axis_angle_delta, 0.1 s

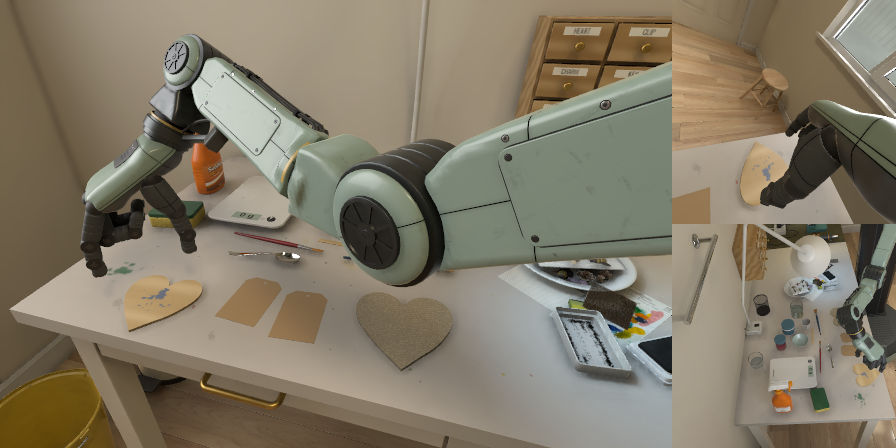R 736 -243 94, 0 0 -100, 72 69 0, 66, tips 19 -2 149, 20 115 150, 8 52 89, -13 48 80. Camera 355 101 403, 24 -83 -51, -96 -27 0

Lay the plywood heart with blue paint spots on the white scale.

position: 0.0 0.0 -2.4; gripper: 6.6; thumb: 0.0 0.0 0.0; index: 0.0 0.0 0.0; middle: 0.0 0.0 0.0; ring: 0.0 0.0 0.0
